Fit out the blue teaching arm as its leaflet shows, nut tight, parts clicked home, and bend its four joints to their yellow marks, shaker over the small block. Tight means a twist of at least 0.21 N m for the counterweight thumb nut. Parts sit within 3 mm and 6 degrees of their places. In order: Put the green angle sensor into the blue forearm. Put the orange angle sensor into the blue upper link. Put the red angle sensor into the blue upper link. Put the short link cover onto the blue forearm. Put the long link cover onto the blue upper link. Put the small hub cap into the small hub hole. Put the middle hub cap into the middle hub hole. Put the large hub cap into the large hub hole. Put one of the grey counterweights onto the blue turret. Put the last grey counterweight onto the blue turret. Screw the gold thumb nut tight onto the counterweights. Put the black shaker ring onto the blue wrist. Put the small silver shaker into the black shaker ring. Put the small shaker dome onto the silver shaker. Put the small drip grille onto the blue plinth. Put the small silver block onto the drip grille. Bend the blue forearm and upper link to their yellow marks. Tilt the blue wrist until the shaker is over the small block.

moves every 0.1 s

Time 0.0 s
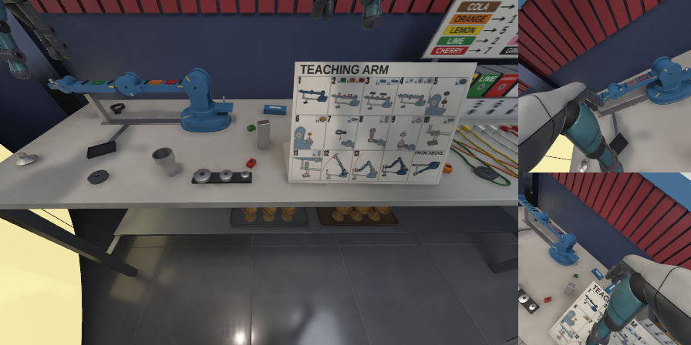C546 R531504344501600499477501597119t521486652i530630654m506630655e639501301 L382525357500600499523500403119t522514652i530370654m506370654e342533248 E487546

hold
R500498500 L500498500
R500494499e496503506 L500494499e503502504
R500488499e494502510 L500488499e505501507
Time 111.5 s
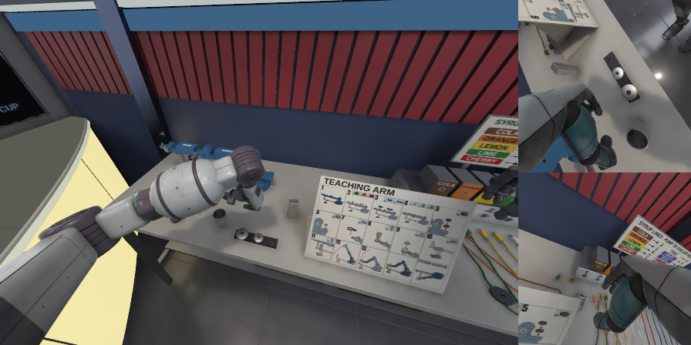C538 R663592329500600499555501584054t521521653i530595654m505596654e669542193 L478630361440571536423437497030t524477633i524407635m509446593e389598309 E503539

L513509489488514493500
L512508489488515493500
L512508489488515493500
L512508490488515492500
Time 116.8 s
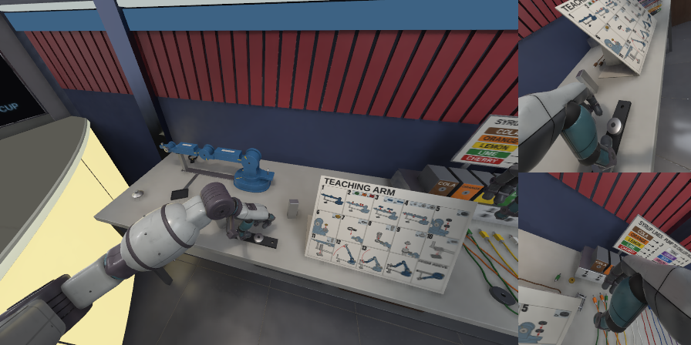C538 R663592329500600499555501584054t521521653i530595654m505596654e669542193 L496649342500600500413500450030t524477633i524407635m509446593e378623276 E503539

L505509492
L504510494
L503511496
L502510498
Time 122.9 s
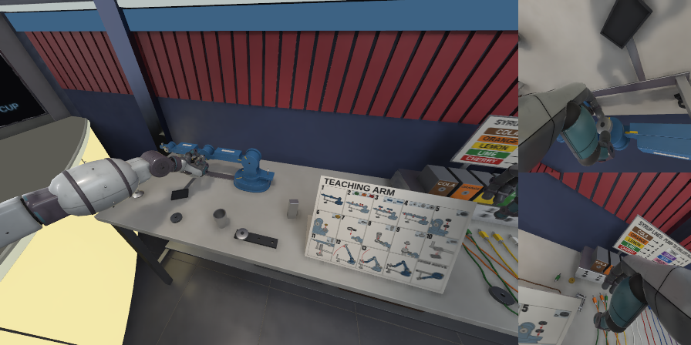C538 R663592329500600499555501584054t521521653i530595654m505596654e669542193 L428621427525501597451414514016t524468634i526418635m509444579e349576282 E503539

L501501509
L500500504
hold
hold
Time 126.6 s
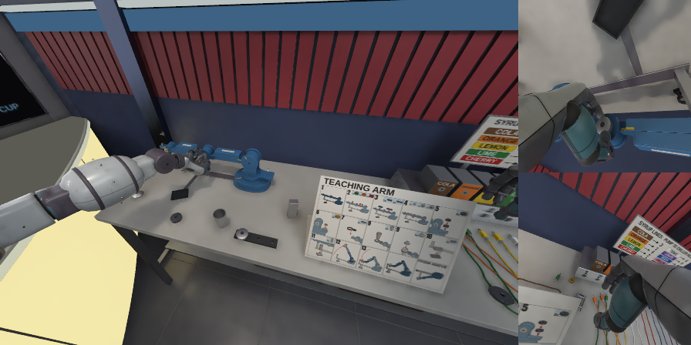C538 R663592329500600499555501584054t521521653i530595654m505596654e669542193 L430621432525500597451414513016t524468634i526418636m509444579e352577286 E503539

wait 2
Li503518492
L500500501t501491497i502509497
L500501502t500501500i500501500
Li500499500
Lt500501500
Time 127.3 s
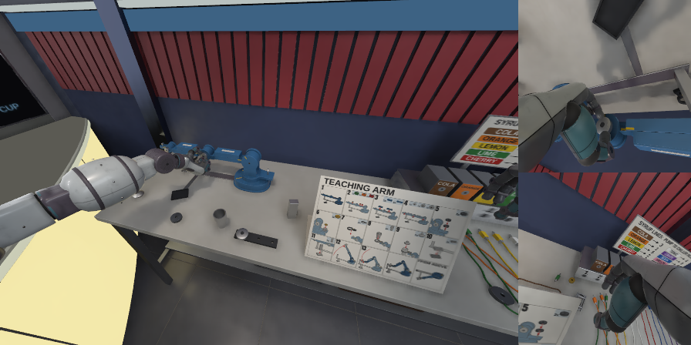C538 R663592329500600499555501584054t521521653i530595654m505596654e668542194 L430621432526500597451414513018t524469634i526417636m509444579e352577286 E503539

L501500502t500501500i500499500
Lt500502500i500499500
Lt500506501i499496500
Li499495500
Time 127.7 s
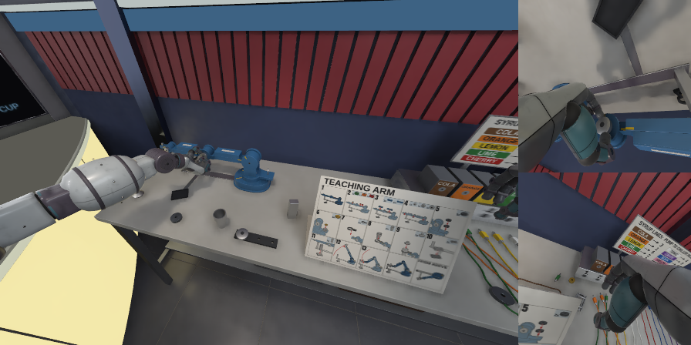C538 R663592329500600499555501584054t521521653i530595654m505596654e669542193 L430621432526500597451414513021t524472634i525416635m509444579e352577286 E503539

L500500501t500503500i499495500
Lt500499499i499496500
hold
Li500498501
Lt501499500
L500501500t500501500i499497501m500500501
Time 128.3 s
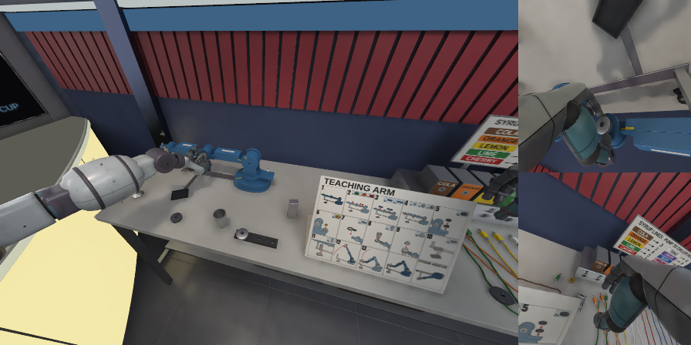C538 R663592329500600499555501584054t521521653i530595654m505596654e669542193 L430620432526500597451414513025t524473633i525411635m509444579e352577286 E503539

L500501493500499499500t500504501i499493502m500501506
L500501482498498499500i499492502m500502509
L503501474495497498500t500503501i499497501m500501509
L509501472492495497500i500501500m500500507
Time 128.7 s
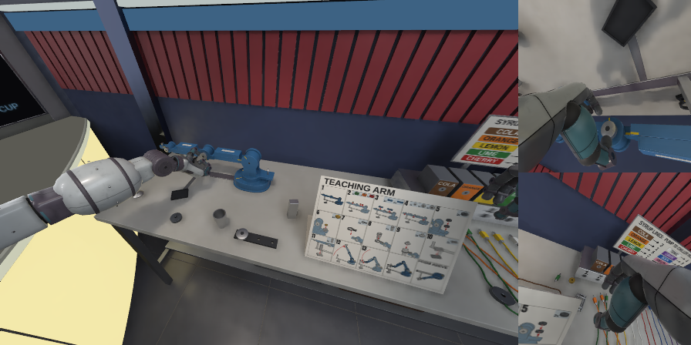C538 R663592329500600499555501584054t521521653i530595654m505596654e669542193 L430621426523503597450415515032t524477634i524404637m509446588e349577282 E503539

L515502472489493495500i500503500
L520503472487491494500m500500503
L522503471485490494500
L523503471484490494500
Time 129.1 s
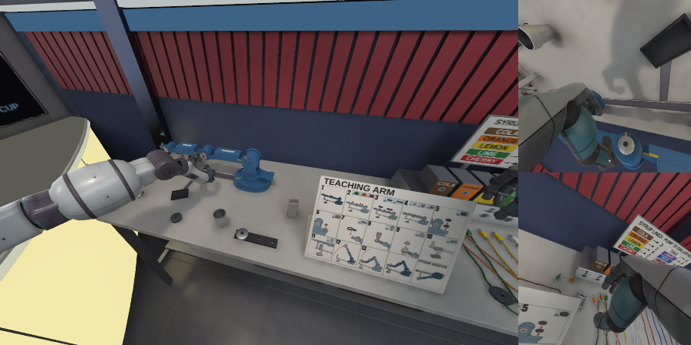C538 R663592329500600499555501584054t521521653i530595654m505596654e668542193 L437623414512519597441422523031t524477635i524406637m509446593e348577280 E503539

L523502471484490493500
L523503471484490493500
L523504471484490494500
L522504471484490494500
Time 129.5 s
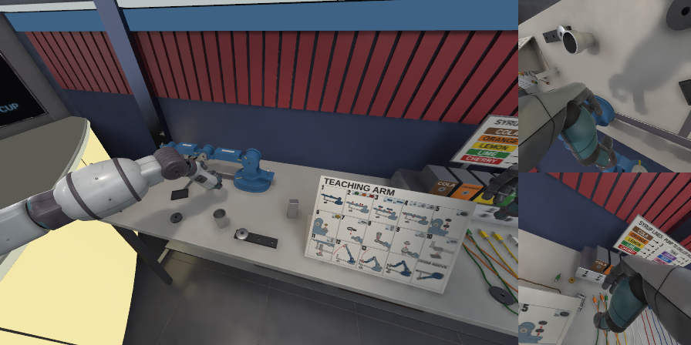C538 R663592329500600499555501584054t521521653i530595654m505596654e669542193 L445625402501539592431434529031t524477635i524407637m509446593e350579283 E503539

L522503471484490493500
L522503471484490493500
L522504472484490494500
L522504472484490494500
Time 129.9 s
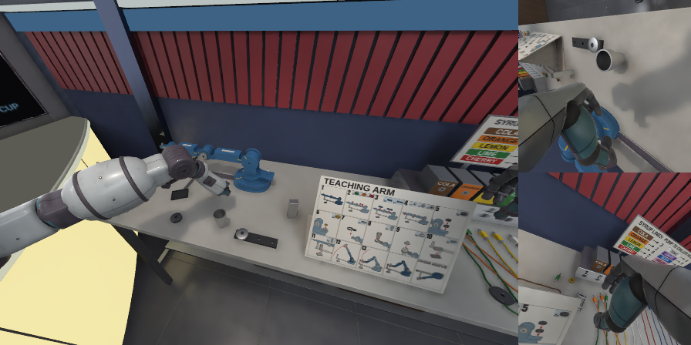C538 R663592329500600499555501584054t521521653i530595654m505596654e669542193 L454627389493558581421447531031t524477635i524407637m509446593e353581285 E503539

L522504472484490493500e508502510
L522504472484490493500
L521503472484490494500
L521503472484490494500
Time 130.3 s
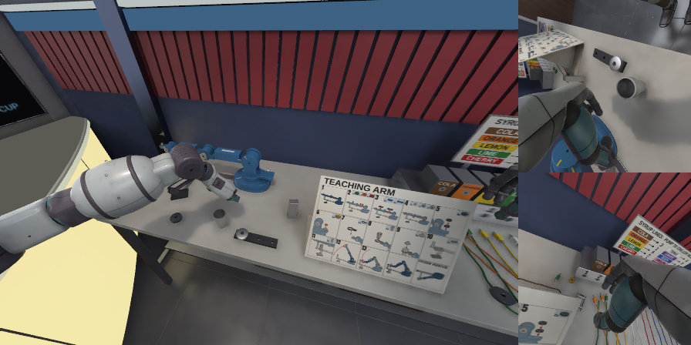C538 R663592329500600499555501584054t521521653i530595654m505596654e668542193 L462629377488575565412461529031t524477635i524407637m509446593e356582289 E503539

L521504472484490493500
L521505473484490493500
L521504473484491493500
L520505473484491493500
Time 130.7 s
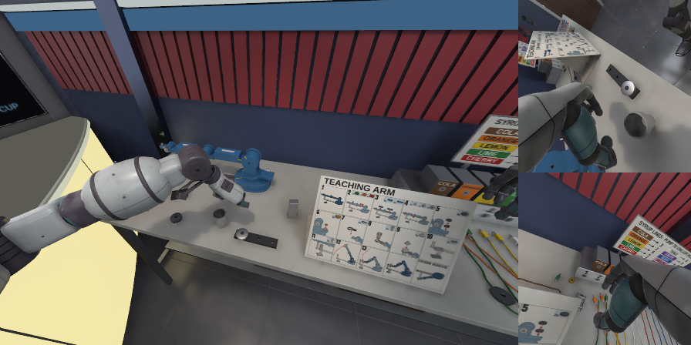C538 R663592329500600499555501584054t521521653i530595654m505596654e669542193 L471631364488589545406476523031t524477635i524407637m509446593e360586291 E503539

L519505474485490494500
L518505475486491494500
L516504479488492495500
L512506483489493495500
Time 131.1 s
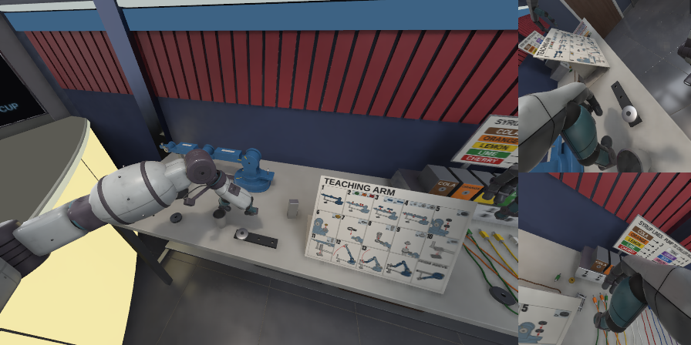C538 R663592329500600499555501584054t521521653i530595654m505596654e668542193 L478633353491596525402488514031t524477635i524407637m509446593e362589291 E503539

L509509488490494496500
L506512492490494496500
L504517496490494496500
L502521499490493495500
